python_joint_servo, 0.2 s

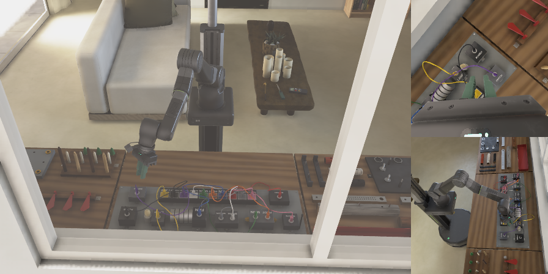R joints 16 59 49 -10 57 34, 744 -292 210, 22 -22 -95, -70 -71 0, 19. Torso joints 524. Base. Camera 1991 12 1422, -78 -2 -63, -3 100 0
arm.servo_j([0.271, 1.028, 0.850, -0.183, 0.988, 0.590])
arm.gripper.move(0.019)
torso.move(0.524)
base.move(0.000, 0.000, 0.000)

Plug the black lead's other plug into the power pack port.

arm.servo_j([0.277, 0.970, 0.907, -0.084, 1.130, 0.534])
